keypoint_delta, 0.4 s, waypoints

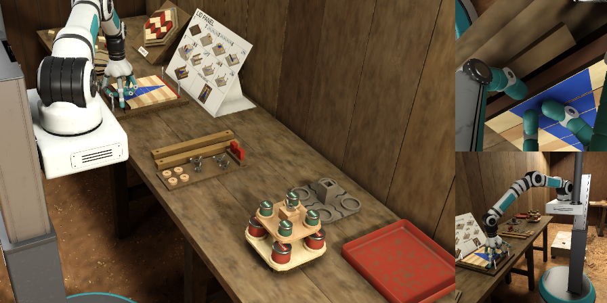R -354 983 1807, 4 100 -6, 87 -1 50, 24, tips 0 -20 132, 111 -36 131, 12 16 133, -12 16 133, -110 -36 131. Base. Camera 1827, 3 56 83, 100 -5 0

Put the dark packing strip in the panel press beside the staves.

R505500504510501500502500496t500500500i502499498m500500500r500500500l498499498 B500500500
